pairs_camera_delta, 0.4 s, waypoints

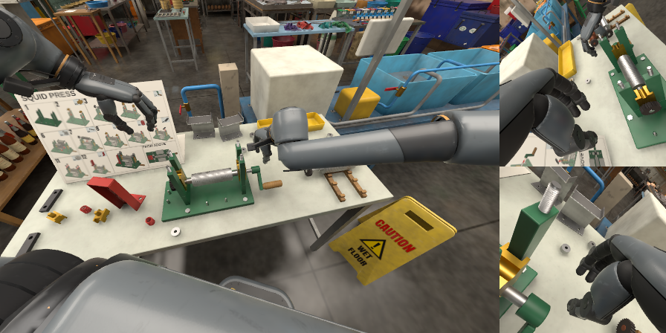R 45 -42 575, 1 62 78, -28 -75 60, 37, tips 17 20 123, 26 74 125, 6 73 124, -15 73 121. L -291 -104 437, 0 64 77, -90 33 -27, 32, tips 16 -22 123, 26 -71 125, 6 -71 125, -15 -71 121. Base. Head 14 50. Camera 1309, 0 -64 -77

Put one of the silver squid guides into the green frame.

R: position x=+4 y=-13 z=-14 grip=+1 thumb thumb_x=+0 thumb_y=-1 thumb_z=+0 index index_x=+0 index_y=-1 index_z=+0 middle middle_x=+0 middle_y=+0 middle_z=+1 ring ring_x=+0 ring_y=+1 ring_z=+0 | L: grip=+1 thumb thumb_x=+0 thumb_y=+0 thumb_z=+0 index index_x=+0 index_y=-1 index_z=+0 middle middle_x=+0 middle_y=+0 middle_z=+0 ring ring_x=+0 ring_y=+0 ring_z=+0 | base forward=+0 left=+0 turn_left=+0.0
